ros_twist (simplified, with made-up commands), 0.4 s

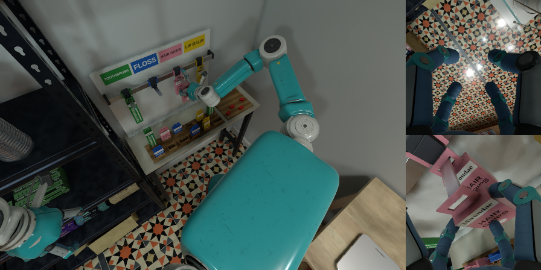R 576 -284 281, 85 -18 -49, -48 11 -87, 124, tips 0 -98 105, 32 0 124, 0 39 123, -32 0 124. L 294 359 516, 1 0 -100, 0 -100 0, 48, tips 0 31 123, 30 0 124, 0 -30 124, -30 0 124. Base. Camera 61 186 976, 33 -39 -86, -75 -67 1

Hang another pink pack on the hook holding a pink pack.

right_twist: {linear: {x: 0.075, y: -0.019, z: 0.000}, angular: {x: 0.00, y: 0.00, z: 0.00}}
right_gripper: {position: 0.124}
right_thumb: {thumb_x: 0.000, thumb_y: 0.000, thumb_z: 0.000}
right_index: {index_x: 0.000, index_y: 0.000, index_z: 0.000}
right_middle: {middle_x: 0.000, middle_y: 0.000, middle_z: 0.000}
right_ring: {ring_x: 0.000, ring_y: 0.000, ring_z: 0.000}
left_twist: {linear: {x: 0.000, y: 0.000, z: 0.000}, angular: {x: 0.00, y: 0.00, z: 0.00}}
left_gripper: {position: 0.048}
left_thumb: {thumb_x: 0.000, thumb_y: 0.000, thumb_z: 0.000}
left_index: {index_x: 0.000, index_y: 0.000, index_z: 0.000}
left_middle: {middle_x: 0.000, middle_y: 0.000, middle_z: 0.000}
left_ring: {ring_x: 0.000, ring_y: 0.000, ring_z: 0.000}
cmd_vel: {linear: {x: 0.000, y: 0.000}, angular: {z: 0.000}}
